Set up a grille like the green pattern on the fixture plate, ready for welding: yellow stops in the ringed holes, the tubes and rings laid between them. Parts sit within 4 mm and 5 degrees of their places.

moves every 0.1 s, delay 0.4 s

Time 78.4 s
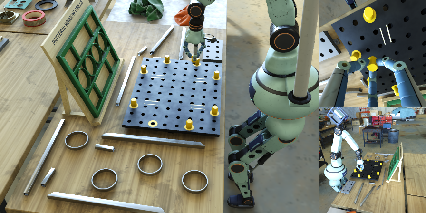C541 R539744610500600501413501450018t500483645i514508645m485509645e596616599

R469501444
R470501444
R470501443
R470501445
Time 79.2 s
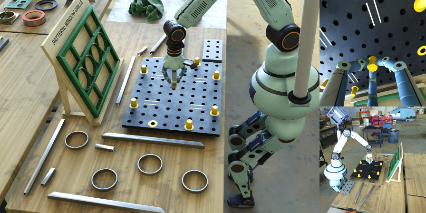C541 R514744561500600501413501450018t500483645i514508645m485509645e579625583

R473503448
R480513463
R488522478
R495523491
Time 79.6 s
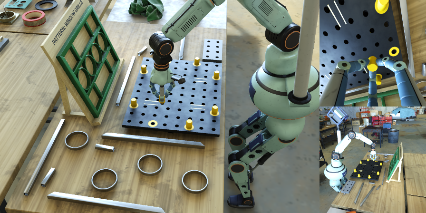C541 R501744537501600500413501450018t500483645i514508645m485509645e569635571

R499518498
R500510501
hold
hold
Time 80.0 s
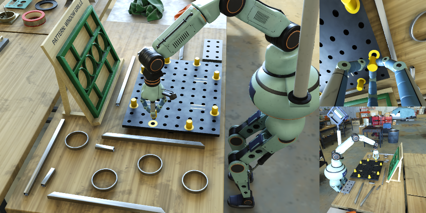C541 R494751522501600500413501450018t500483645i514508645m485509645e561649560

hold
R500500500500500501500
R499501499500500502500
R499502499
R499503500
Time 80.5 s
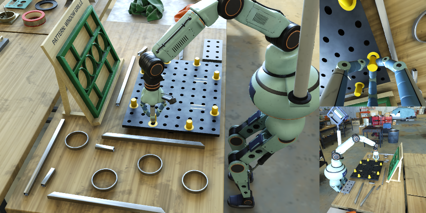C541 R494754522500600500413500450018t500483645i514508645m485509645e560650560

R499505500
R500505500i465479469m536478468
R500504500
R500504500
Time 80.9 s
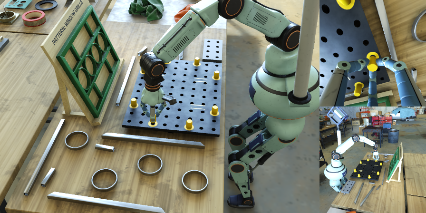C541 R494755522498600500413498450018t500483645i514508645m485509645e560650560

R500505500
R500504500
R500503500
hold
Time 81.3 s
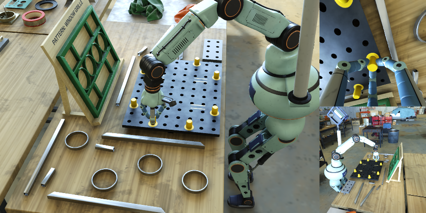C541 R493757522498600500413499450018t500483645i514508645m485508645e560651560

hold
Rt500522487i472483479m529482478
Rt500508496i489494494m511493494
Rt500499500i501500500m499500500
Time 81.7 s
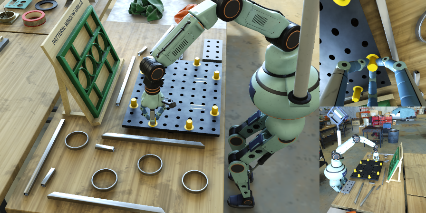C541 R493759522498600500413498450018t500483645i514508645m485508645e559652559

Rt500497500i502501500m498502500
Rt500495500i504502500m496502500
Rt500488500i511506500m490506500
Rt500489501i512507501m489506501
Rt500493501i508505501m493504501
Rt500498501
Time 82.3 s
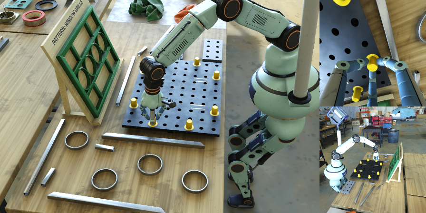C541 R493759522498600500413498450024t500479645i517509645m482510645e559652559

hold
R500499500
R500492500
R500484500500501500500
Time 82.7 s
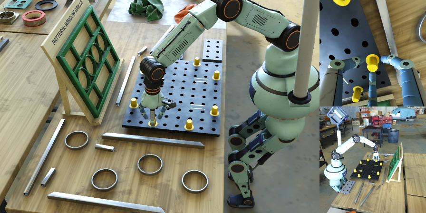C541 R493759522498600500413498450046t500469646i527515646m473515646e559652559

R500477499500505500500
R501475497500511500500
R500483495500518500500
R500494495500523500500
R500500494500527500500
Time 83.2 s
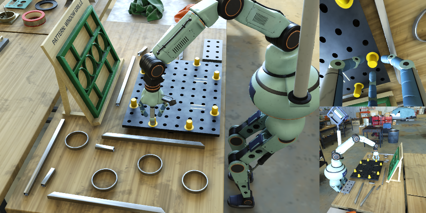C541 R493754522498600500413498451046t500469646i527515646m473515646e560650560

R500500493500528500500
R500500493500529500500
R500500493499529500500
R500500493499529500500
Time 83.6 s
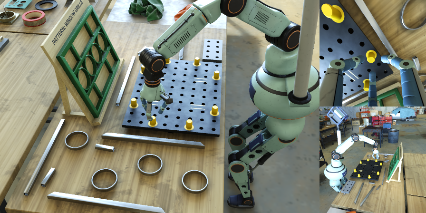C541 R493748520498600500402498478046t500469646i527515646m473515646e562648560

R500500493500529500500
R500500493500529500500
R501500493500529500500
R501500494500528500500
